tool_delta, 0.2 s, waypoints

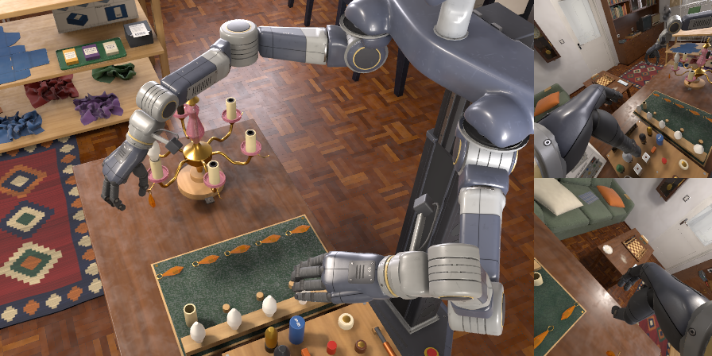R -305 949 863, 1 100 0, -78 1 -63, 40, tips 15 19 124, 24 74 125, 7 74 125, -10 40 66, -21 40 59. L 112 785 538, -13 91 40, 98 16 -6, 96, tips 15 12 123, 21 -106 124, 4 -106 125, -13 -107 122, -28 -104 102. Base. Camera 1217, 0 72 70, 100 0 0

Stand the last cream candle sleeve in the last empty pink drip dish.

R545505529499499493501t500500500i500499500m500499500r500500499l500500500 L500500500 B500500500
